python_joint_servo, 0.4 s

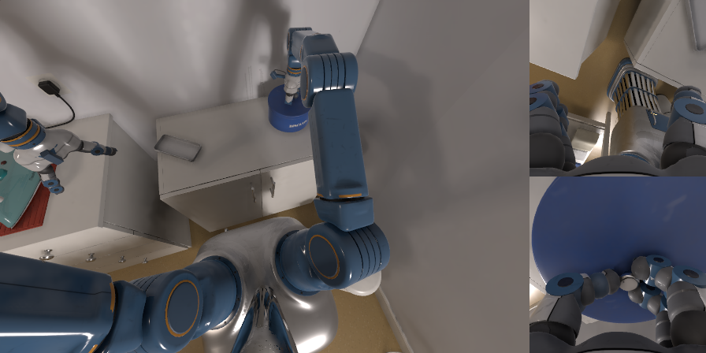R joints 0 60 -26 50 3 68 21, 626 -303 917, 0 0 -100, 82 -57 0, 9, tips 0 -9 106, 16 22 109, -16 23 109. L joints -6 11 -27 103 -16 61 104, 400 370 1052, 0 0 -100, 48 -88 0, 115, tips 0 72 116, 15 -71 117, -15 -71 117. Torso joints 154. Camera 41 -18 1468, 43 -13 -90, -28 -96 0
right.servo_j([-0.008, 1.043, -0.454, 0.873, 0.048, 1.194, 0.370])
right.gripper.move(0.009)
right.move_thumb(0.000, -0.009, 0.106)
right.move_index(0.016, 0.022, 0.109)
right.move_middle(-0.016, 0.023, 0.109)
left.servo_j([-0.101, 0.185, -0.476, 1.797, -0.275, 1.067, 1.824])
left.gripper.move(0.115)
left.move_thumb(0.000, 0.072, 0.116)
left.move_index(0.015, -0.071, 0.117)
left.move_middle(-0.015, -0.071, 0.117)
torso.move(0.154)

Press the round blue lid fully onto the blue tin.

right.servo_j([-0.004, 1.053, -0.452, 0.877, 0.049, 1.178, 0.370])
right.gripper.move(0.000)
right.move_thumb(0.000, -0.007, 0.104)
right.move_index(0.016, 0.020, 0.108)
right.move_middle(-0.016, 0.020, 0.108)
